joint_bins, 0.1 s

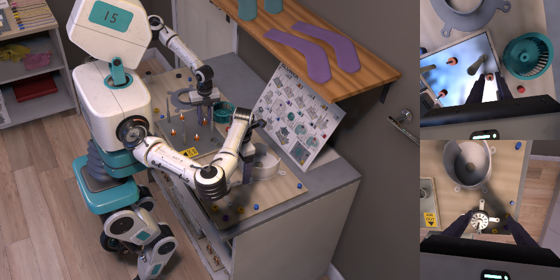R joints 117 72 -112 119 -81 90 -130, 380 -330 946, 0 0 -100, -8 -100 0, 100. L joints 102 22 -116 98 -81 68 -31, 448 83 840, 0 0 -100, 98 -21 0, 31. Torso joints 333. Base. Camera -227 -1247 2142, 34 64 -69, 89 -46 0

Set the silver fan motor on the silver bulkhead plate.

130 128 131 131 131 131 132 200 132 130 131 130 132 132 127 62 128 128 128 128
